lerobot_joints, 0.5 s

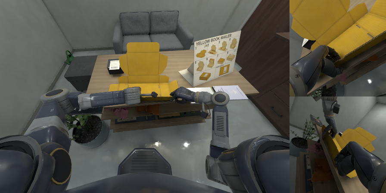R joints 76 22 -60 104 80 -84 -60, 435 -169 49, 23 41 -88, 43 77 47, 0, tips 21 44 80, 18 47 124, 6 44 74, -10 40 66, -22 39 60. L joints 27 68 -97 107 28 -86 86, 465 41 17, 3 -1 -100, -100 -4 -3, 32, tips 15 -23 124, 21 -70 126, 4 -70 125, -13 -71 122, -28 -72 109. Torso joints 501. Base. Head 0 54. Camera 103 0 553, 58 0 -81, 0 -100 0
{"right_j1.pos": 76.4, "right_j2.pos": 21.8, "right_j3.pos": -60.4, "right_j4.pos": 104.2, "right_j5.pos": 79.8, "right_j6.pos": -83.6, "right_j7.pos": -59.9, "right_grip.pos": 0, "right_thumb_x.pos": 21.1, "right_thumb_y.pos": 43.8, "right_thumb_z.pos": 80.5, "right_index_x.pos": 17.6, "right_index_y.pos": 47.1, "right_index_z.pos": 124.3, "right_middle_x.pos": 6.0, "right_middle_y.pos": 43.6, "right_middle_z.pos": 74.1, "right_ring_x.pos": -10.1, "right_ring_y.pos": 40.1, "right_ring_z.pos": 66.2, "right_little_x.pos": -22.4, "right_little_y.pos": 38.6, "right_little_z.pos": 59.5, "left_j1.pos": 26.9, "left_j2.pos": 67.8, "left_j3.pos": -97.1, "left_j4.pos": 107.5, "left_j5.pos": 28.0, "left_j6.pos": -86.0, "left_j7.pos": 85.7, "left_grip.pos": 33, "left_thumb_x.pos": 14.5, "left_thumb_y.pos": -23.2, "left_thumb_z.pos": 124.2, "left_index_x.pos": 21.2, "left_index_y.pos": -69.7, "left_index_z.pos": 125.6, "left_middle_x.pos": 3.9, "left_middle_y.pos": -70.1, "left_middle_z.pos": 125.4, "left_ring_x.pos": -12.8, "left_ring_y.pos": -70.6, "left_ring_z.pos": 121.8, "left_little_x.pos": -27.7, "left_little_y.pos": -72.2, "left_little_z.pos": 109.5, "t1.pos": 501.4, "forward.pos": 0.0, "left.pos": 0.0, "turn_left.pos": 0.0, "pan.pos": 0.0, "tilt.pos": 54.5}

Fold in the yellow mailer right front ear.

{"right_j1.pos": 55.3, "right_j2.pos": 39.0, "right_j3.pos": -55.8, "right_j4.pos": 87.1, "right_j5.pos": 89.0, "right_j6.pos": -77.0, "right_j7.pos": -61.3, "right_grip.pos": 0, "right_thumb_x.pos": 21.1, "right_thumb_y.pos": 43.7, "right_thumb_z.pos": 80.4, "right_index_x.pos": 17.4, "right_index_y.pos": 47.7, "right_index_z.pos": 124.8, "right_middle_x.pos": 6.6, "right_middle_y.pos": 43.1, "right_middle_z.pos": 74.5, "right_ring_x.pos": -10.5, "right_ring_y.pos": 40.7, "right_ring_z.pos": 66.6, "right_little_x.pos": -21.8, "right_little_y.pos": 38.4, "right_little_z.pos": 60.1, "left_j1.pos": 26.8, "left_j2.pos": 67.2, "left_j3.pos": -97.8, "left_j4.pos": 106.5, "left_j5.pos": 29.3, "left_j6.pos": -85.4, "left_j7.pos": 85.0, "left_grip.pos": 33, "left_thumb_x.pos": 14.7, "left_thumb_y.pos": -23.1, "left_thumb_z.pos": 124.2, "left_index_x.pos": 21.2, "left_index_y.pos": -65.7, "left_index_z.pos": 125.4, "left_middle_x.pos": 3.4, "left_middle_y.pos": -73.2, "left_middle_z.pos": 127.1, "left_ring_x.pos": -12.7, "left_ring_y.pos": -70.3, "left_ring_z.pos": 121.8, "left_little_x.pos": -27.6, "left_little_y.pos": -72.4, "left_little_z.pos": 109.5, "t1.pos": 500.2, "forward.pos": -0.1, "left.pos": 0.1, "turn_left.pos": 0.0, "pan.pos": 0.0, "tilt.pos": 54.5}
